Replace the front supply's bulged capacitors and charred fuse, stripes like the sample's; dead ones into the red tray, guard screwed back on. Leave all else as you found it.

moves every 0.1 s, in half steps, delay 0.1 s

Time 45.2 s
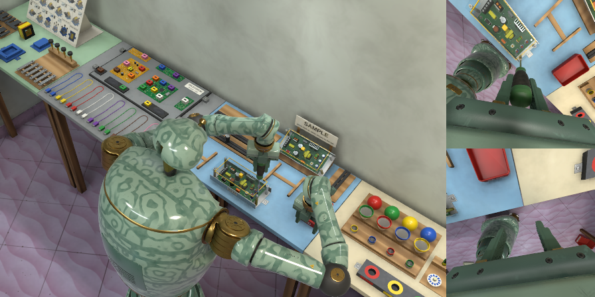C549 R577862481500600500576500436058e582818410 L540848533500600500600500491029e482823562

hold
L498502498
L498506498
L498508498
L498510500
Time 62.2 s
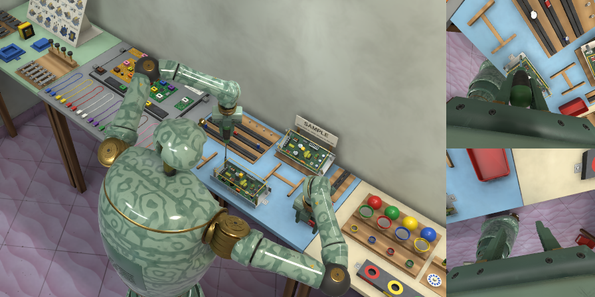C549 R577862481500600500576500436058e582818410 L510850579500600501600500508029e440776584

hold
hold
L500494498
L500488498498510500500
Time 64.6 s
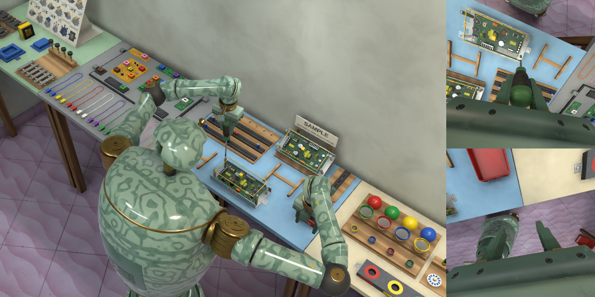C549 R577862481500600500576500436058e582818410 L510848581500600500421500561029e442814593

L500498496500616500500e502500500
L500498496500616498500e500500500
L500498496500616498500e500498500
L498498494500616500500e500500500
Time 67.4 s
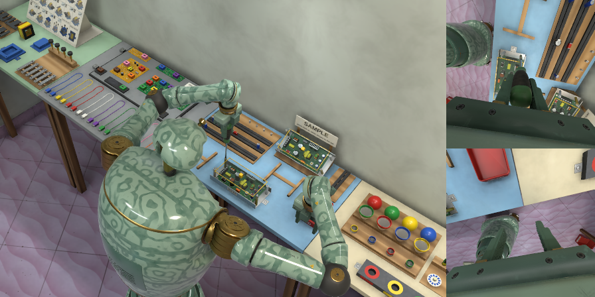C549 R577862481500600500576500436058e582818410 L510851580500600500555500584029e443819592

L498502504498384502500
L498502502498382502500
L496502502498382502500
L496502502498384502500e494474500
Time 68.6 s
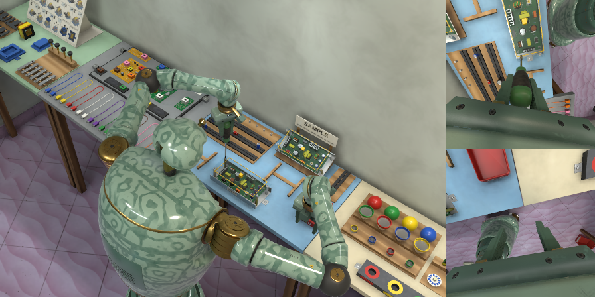C549 R577862481500600500576500436058e582818410 L509850581500600501414501449029e438794592

L498502494498382500500
L500502494498384500500
L500502496498384500500
L500502496498382500500
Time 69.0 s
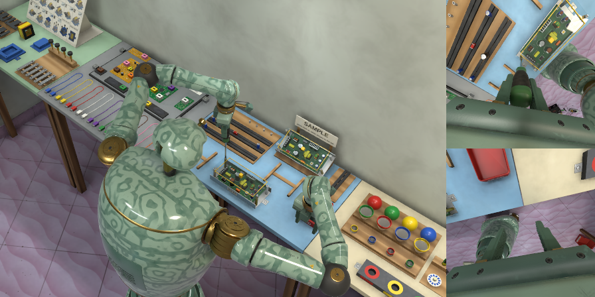C549 R577862481500600500576500436058e582818410 L508850580500600501486501401029e437786589

L502502496498384500500
L502502496500382500500
L502502496500382500500e507476485
L504502498500384500500e505488492
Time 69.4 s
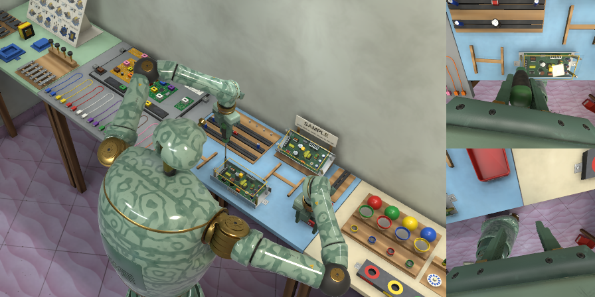C549 R577862481500600500576500436058e582818410 L509850580500600500569500428029e439777585

L504502500500384500500e504502500
L502500500500392500500e502504502
L500494500500434500500
L500486500500484500500
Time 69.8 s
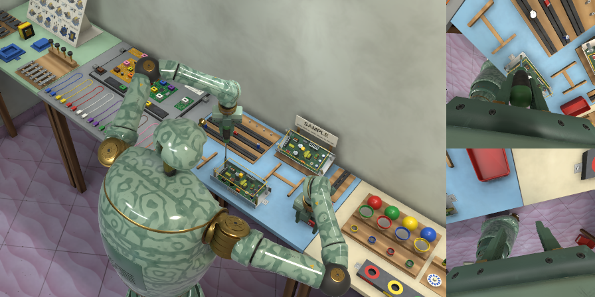C549 R577862481500600500576500436058e582818410 L510850579500600500600500506029e440776584

L498484498502546500500
L496490498502594500500
L494496500500614500500
L494498502500618500500
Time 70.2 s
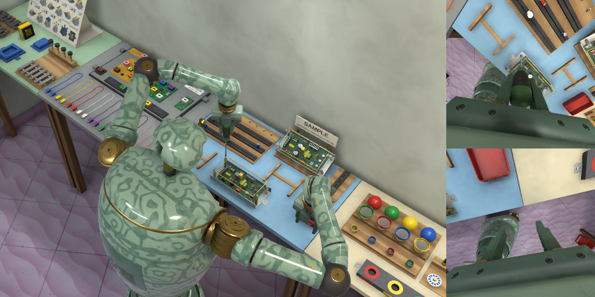C549 R577862481500600500576500436058e582818410 L509848579500600500598500480029e439778586

L494500502500618500500
L496500502500618500500
L498500502500618500500
L498500504500616498500
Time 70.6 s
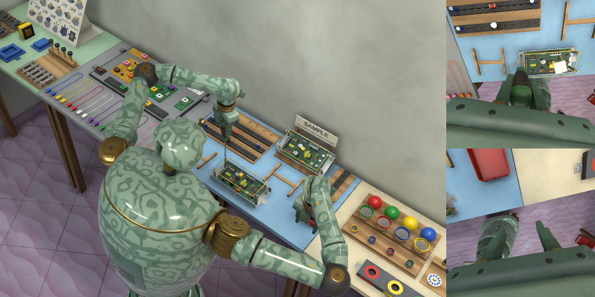C549 R577862481500600500576500436058e582818410 L508848580500600500545500410029e437788590

L500500504500618498500
L500500504502618500500
L502498504502618500500
L502498502502618500500
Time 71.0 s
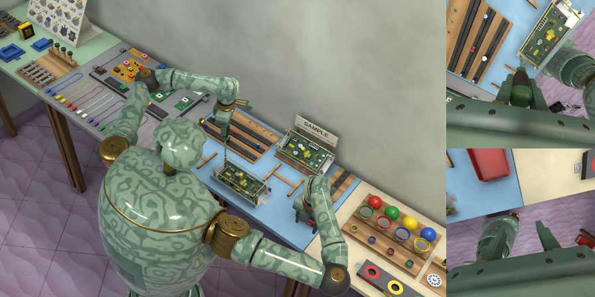C549 R577862481500600500576500436058e582818410 L508848581500600500459500409029e437797593

L502500502500616500500
L504500502500618500500e508530501
L506500500500616498500
L504498498502616498500
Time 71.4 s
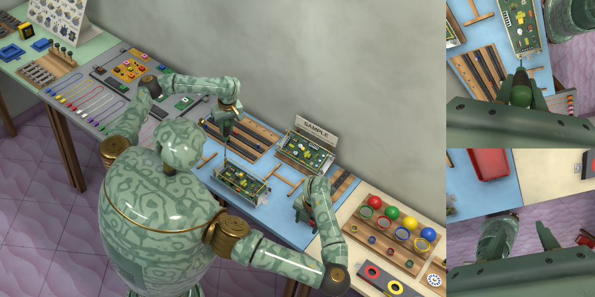C549 R577862481500600500576500436058e582818410 L509848582499600500406499466029e439804593

L504498498502618498500
L504500496500618500500
L504500496500618500500
L502500496500616500500e508522497
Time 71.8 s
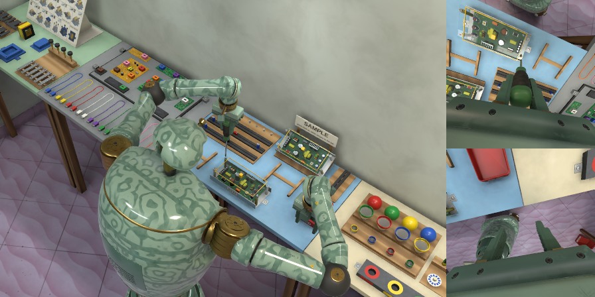C549 R577862481500600500576500436058e582818410 L510848581500600500421500561029e442812593

L502500494502616500500e504508498
L499498492500618498500e500502500
L498498494500616498500e498500500
L498500496500614500500
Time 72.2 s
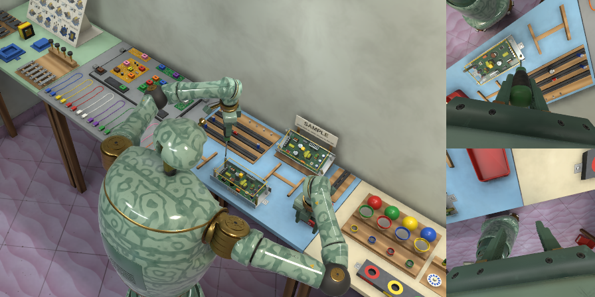C549 R577862481500600500576500436058e582818410 L511848580500600500499500600029e443815592

L498500494500616500500
L496502494500618500500
L494502496500618500500
L494500498502608500500
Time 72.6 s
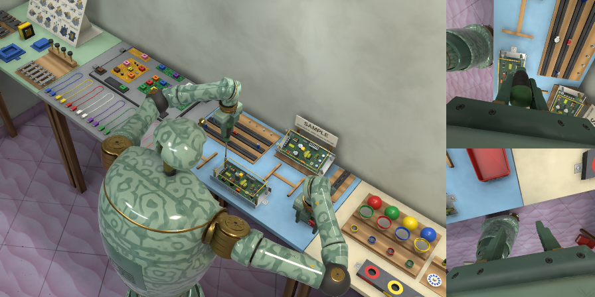C549 R577862481500600500576500436058e582818410 L510849579500600500577500564029e444820591

L498500498502566500500
L500502498500522500500
hold
L498500498500500500500
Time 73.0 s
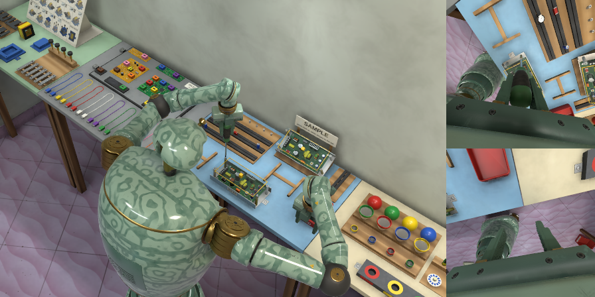C549 R577862481500600500576500436058e582818410 L510849579500600500599500517029e446825590

L498498498
hold
L500500500
L500504500
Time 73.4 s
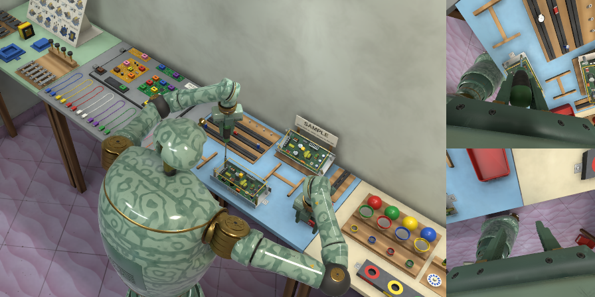C549 R577862481500600500576500436058e582818410 L510849579500600500599500517029e445825590

L500508500
L498506498
L498502498
hold
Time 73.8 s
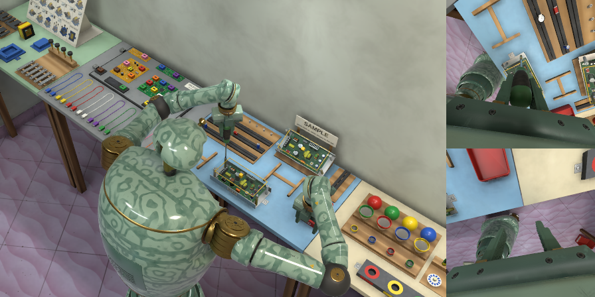C549 R577862481500600500576500436058e582818410 L510850579500600500599500517029e445826590

hold
L502502500498450500500
L502502500498400500500
L504502502498386502500
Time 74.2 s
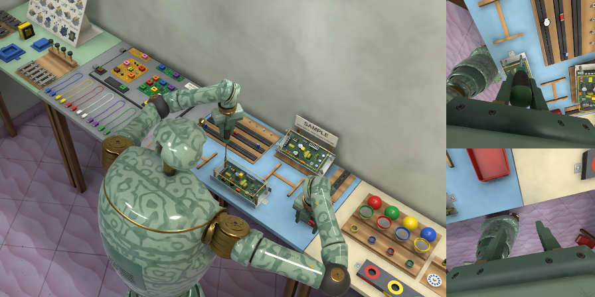C549 R577862481500600500576500436058e582818410 L510850579501600500591499542029e445825590

L502502502498384502500
L500502502498382502500
L500502502498382502500
L500502504498384502500
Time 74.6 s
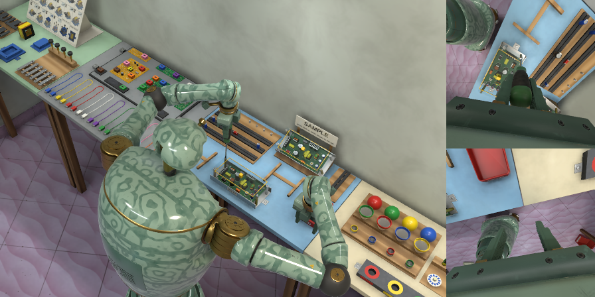C549 R577862481500600500576500436058e582818410 L511850580501600500525499597029e443817592

L498502502498382502500
L496502502498384502500
L496502502496384502500e494472500
L496502502496382502500
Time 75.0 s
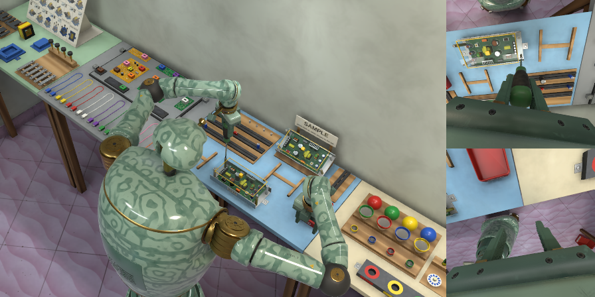C549 R577862481500600500576500436058e582818410 L511850581501600501440500580029e440808593

L496502500496384502500
L494502498496384500500
L494502498496382500500
L496502496496382500500
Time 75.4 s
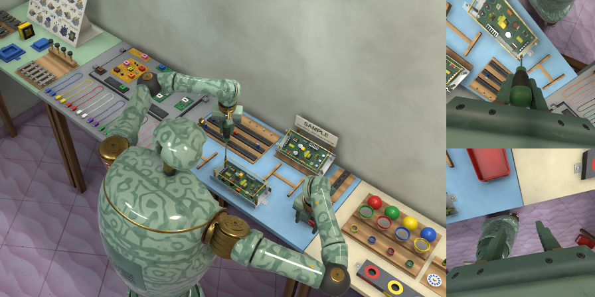C549 R577862481500600500576500436058e582818410 L510850582501600502400501503029e438800593

L496502496496382500500
L496502496496384500500
L498502494496382500500
L498502494498384500500
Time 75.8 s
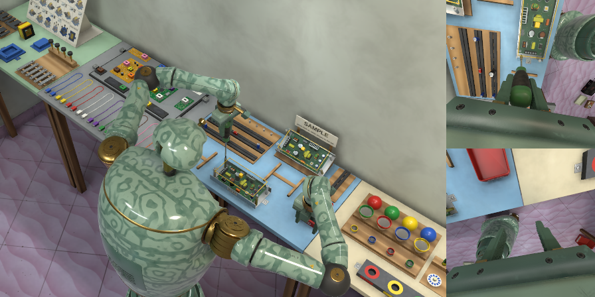C549 R577862481500600500576500436058e582818410 L509850581500600501428500431029e437792591

L498502494498384500500
L500502494498384500500
L500502494498382500500
L502502494500382500500
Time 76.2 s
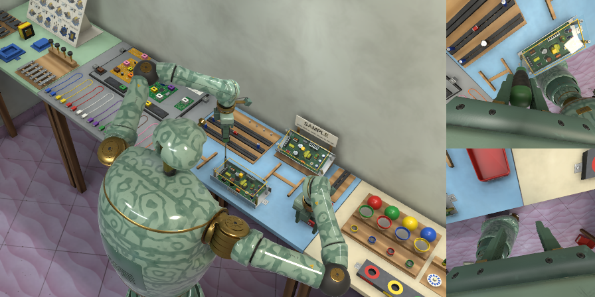C549 R577862481500600500576500436058e582818410 L508850580500600500520500402029e438783588

L502502494500382500500
L502502496498382500500e505480488
L504502498498382500500e504498498
L504502498500384500500e504502500
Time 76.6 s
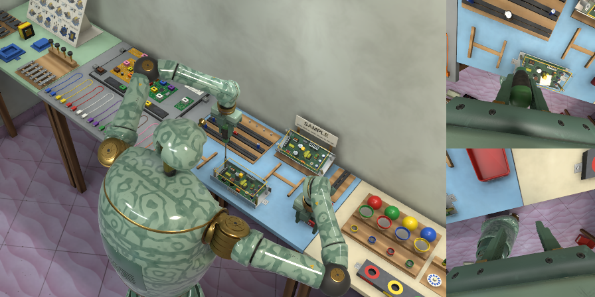C549 R577863481500600500576500436058e582818410 L509850579500600500589500455029e439776584

L502500498500394500500e504498498
L502494500500434500500
L500486500500484500500
L496484498502546500500
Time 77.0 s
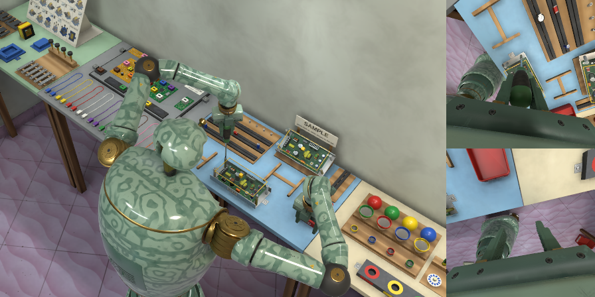C549 R577862481500600500576500436058e582818410 L510849579500600500599500515029e440775584

L494490498502596500500
L494496502500614500500
L496498504500616500500
L496500502500616500500
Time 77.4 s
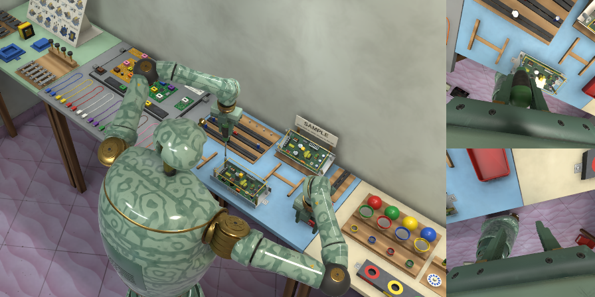C549 R577862481500600500576500436058e582818410 L509848579500600500585500448029e438780587

L496500502500616500500
L498500504500618500500
L500500504500618500500
L500500504502618500500
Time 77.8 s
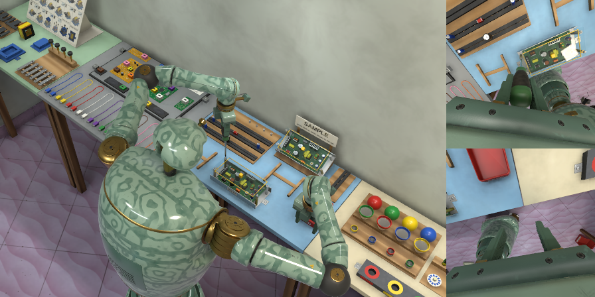C549 R577862481500600500576500436058e582818410 L508848580500600500512500401029e437790591

L500498504502616498500
L500498504500616500500
L502500504500616500500
L506500502500618500500
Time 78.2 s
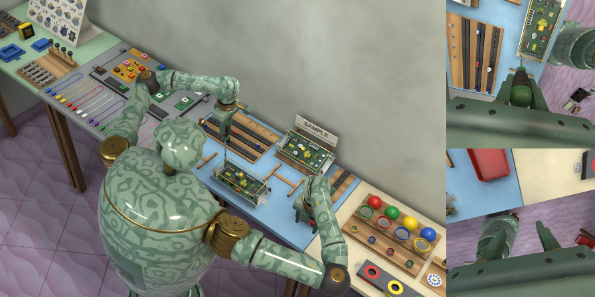C549 R577862481500600500576500436058e582818410 L509848581500600500431500428029e437799593

L506500500502618498500e510530501
L504500498502616498500
L504498498502618500500
L504500498500616500500
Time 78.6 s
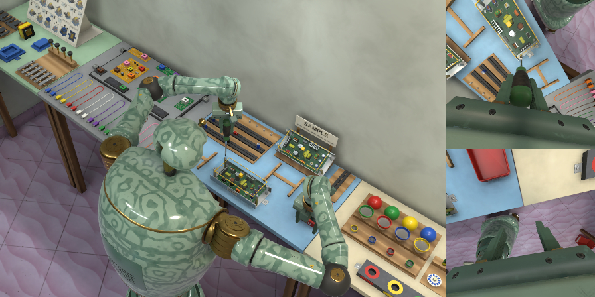C549 R577862481500600500576500436058e582818410 L510848582500600500401500510029e440806593

L504500496500616500500
L502500496500616500500
L502500494500616500500e508522497
L502500494500616498500e504510498
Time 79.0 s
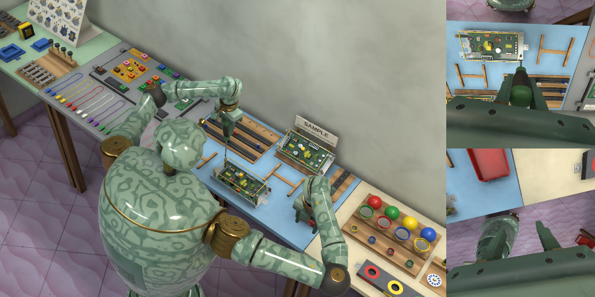C549 R577862481500600500576500436058e582818410 L511848581500600500445500584029e443814592

L500498494500618498500e500502500
L498498494500616500500e500500500
L498500494502616500500
L496500494500616498500
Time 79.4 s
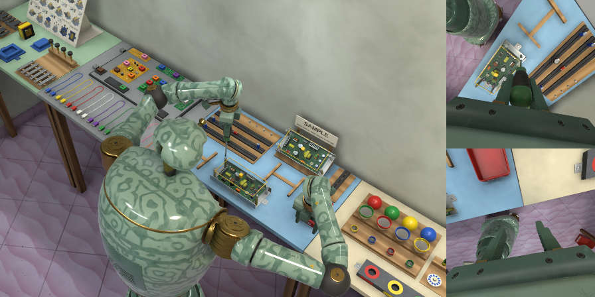C549 R577862481500600500576500436058e582818410 L511848580500600500531500595029e443815592

L494502494500616500500
L494502496500616500500
L496500498500610500500
L498500498502566500500
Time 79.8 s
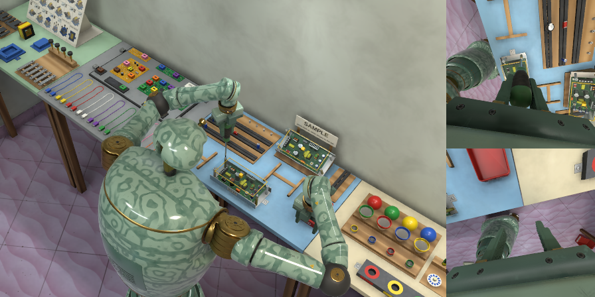C549 R577862481500600500576500436058e582818410 L510849579500600499593500535029e445822591

L498502498502522500500
hold
hold
hold
L500504500
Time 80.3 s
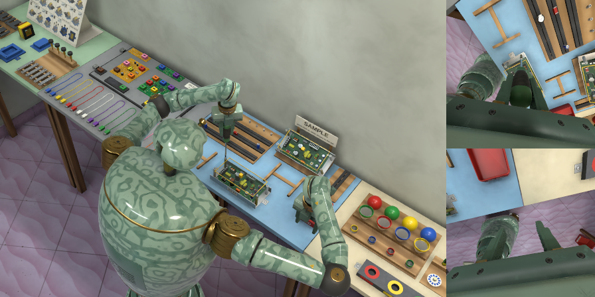C549 R577862481500600500576500436058e582818410 L509849579500600500599500517029e445825590

L500510500
hold
L498502498
hold
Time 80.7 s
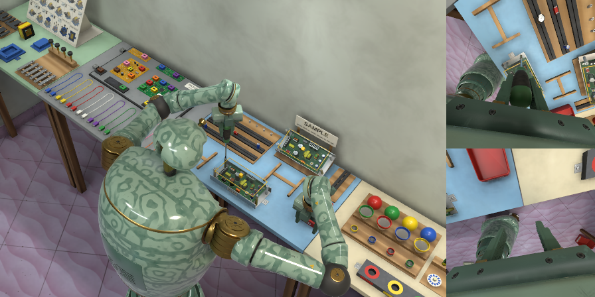C549 R577862481500600500576500436058e582818410 L510850579500600500599500517029e445826590

hold
L500502500498450500500
L504502502498400500500
L504502502498384502500
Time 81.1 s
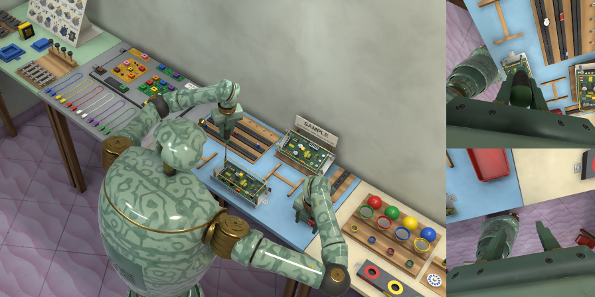C549 R577862481500600500576500436058e582818410 L510850579501600500591499541029e445825590

L502502502498382502500
L502502502498382502500
L500502504498382502500
L498502504498382502500
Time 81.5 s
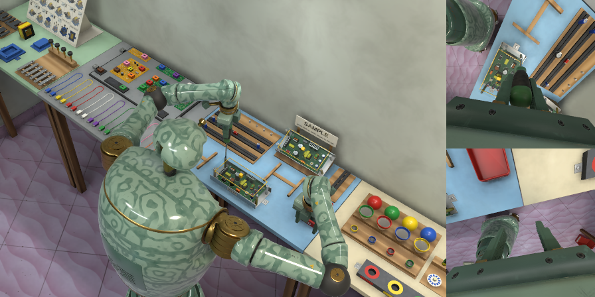C549 R577862481500600500576500436058e582818410 L511850580501600500525499597029e443817592

L498502504498384502500
L498502502498382502500
L496502502496382502500e494472500
L496502502496382502500
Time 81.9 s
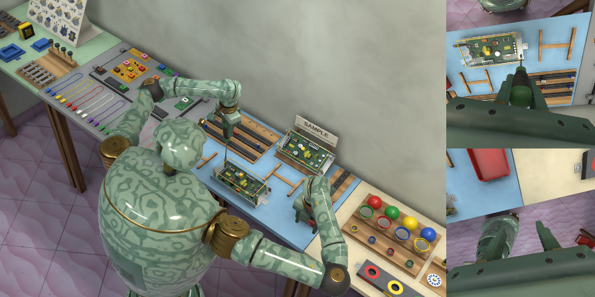C549 R577862481500600500576500436058e582818410 L511850581501600501440500580029e440808593

L496502500496382502500
L494502498496382500500
L494502498498384500500
L496502498496384500500
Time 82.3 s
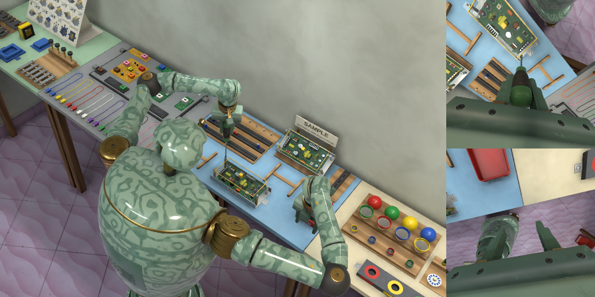C549 R577862481500600500576500436058e582818410 L510850582501600501400501503029e438800593

L496502496496382500500
L496502494498382500500
L496502494498382500500
L498502494498384500500
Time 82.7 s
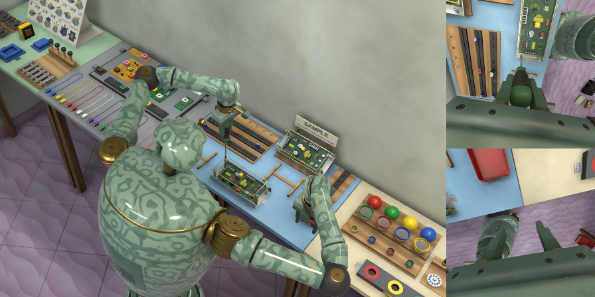C549 R577862481500600500576500436058e582818410 L509850581500600501436501423029e437791591

L498502494498382500500
L500502494498384500500
L500502494498384500500
L502502496498384500500
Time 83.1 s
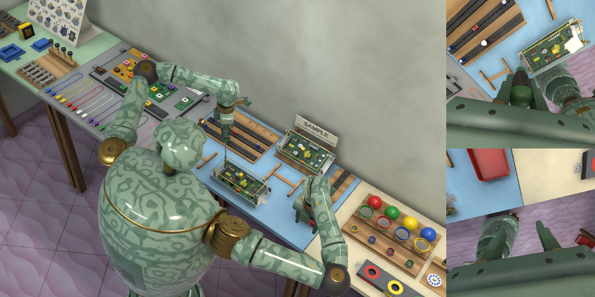C549 R577862481500600500576500436058e582818410 L508850580500600500520500402029e437783588

L502502496500384500500
L502502496500382500500e503478488
L504502496500384500500e504498498
L504502498500384500500e504502500
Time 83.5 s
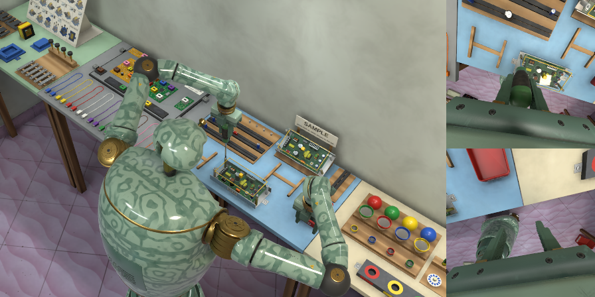C549 R577862481500600500576500436058e582818410 L509850579500600500589500455029e439776584

L504500500500390500500e504498498
L502494500500432500500
L498486500500484500500
L496484500502542500500
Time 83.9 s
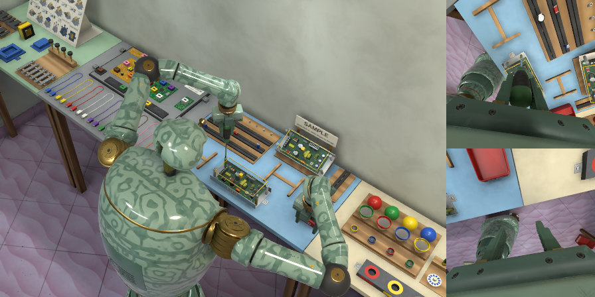C549 R577862481500600500576500436058e582818410 L510849579500600499599500516029e440775584

L496490498502584500500
L494496500500600500500
L494498502500602500500
L496500502500602500500
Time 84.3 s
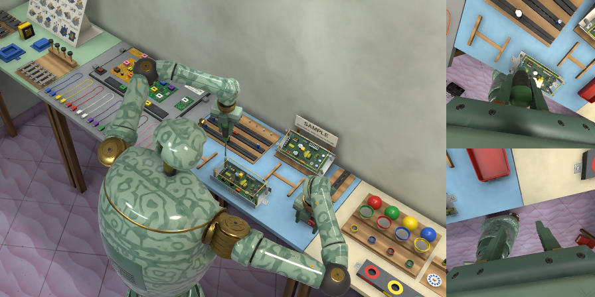C549 R577862481500600500576500436058e582818410 L509848579500600500590500456029e438779587

L496500502500604500500
L498500504500602500500
L498500504500594500500
L498500502502558500500
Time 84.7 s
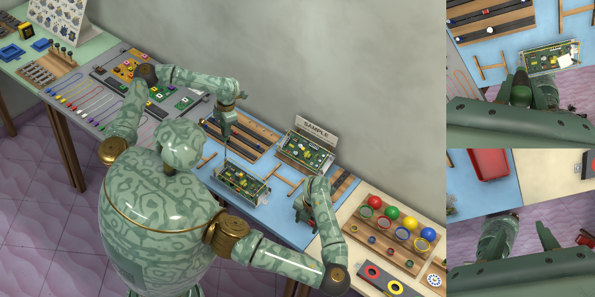C549 R577862481500600500576500436058e582818410 L508848580500600500533500406029e437788590

hold
L500500498500504500500
hold
hold
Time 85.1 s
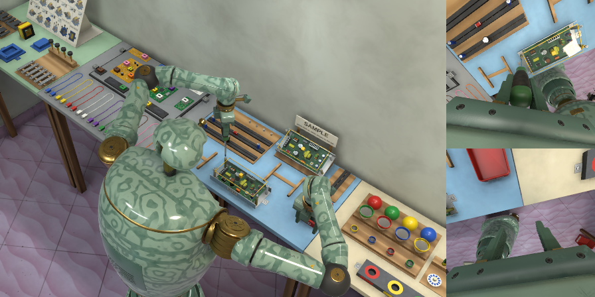C549 R577862481500600500576500436058e582818410 L508848580500600500516500401029e437791591

L498500498
L498502498
L500508498
L500514500
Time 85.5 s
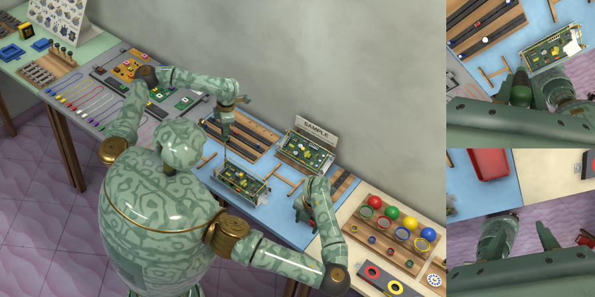C549 R577862481500600500576500436058e582818410 L508849580500600500516500401029e437791591

hold
L498502498
hold
hold
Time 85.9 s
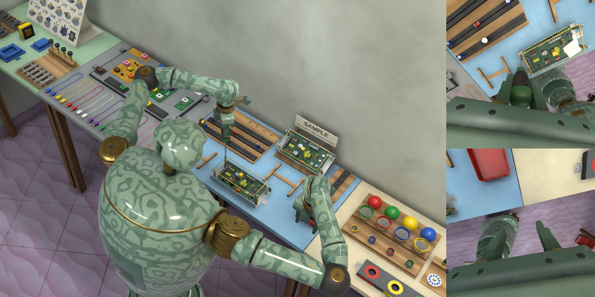C549 R577862481500600500576500436058e582818410 L508850580500600501516501401029e437792591

L500502498498450500500
L500502496498400500500
L502502494498384500500
L504502494500382502500
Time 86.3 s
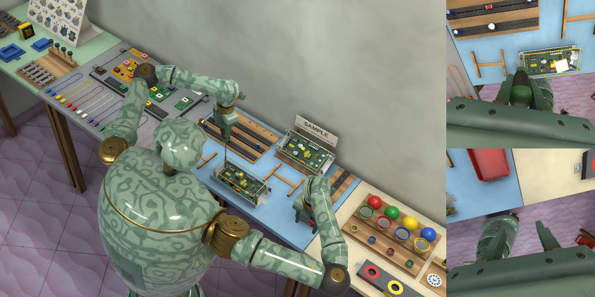C549 R577862481500600500576500436058e582818410 L508850580500600500550500414029e437788590

L504502496500382502500
L504502498498384500500
L504502500498384500500
L504502500500384500500
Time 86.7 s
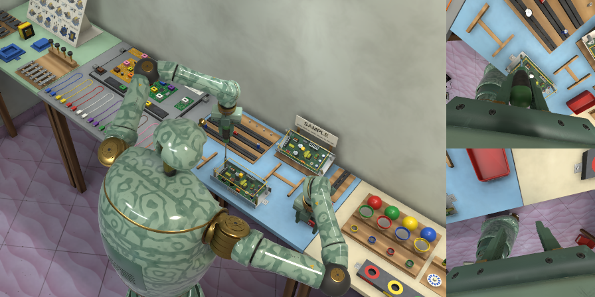C549 R577862481500600500576500436058e582818410 L509850579500600500600500497029e439779586

L504502500500384500500
L504502502500390500500
L502502502500432500500
L500502500500476500500
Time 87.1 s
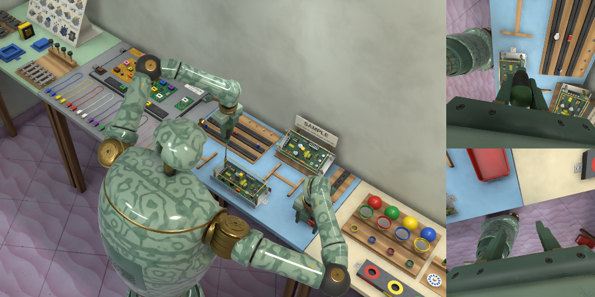C549 R577862481500600500576500436058e582818410 L510850579500600500571500571029e442771580

hold
hold
R487504517500500500470 L500492500
R471510538 L498480500500504500500
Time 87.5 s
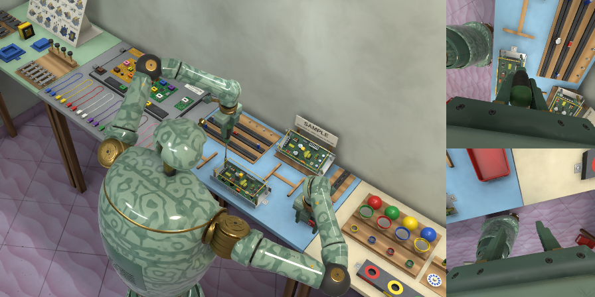C549 R577862482500600500576500435058e582818410 L510850579500600500567500574029e442770580

R456514559 L490468501500518500500
R445516572e520520589 L474464500500532500500e470486502
R440518580e515514601 L444474502500536500500
R438520585e509506606 L414488506500534500500
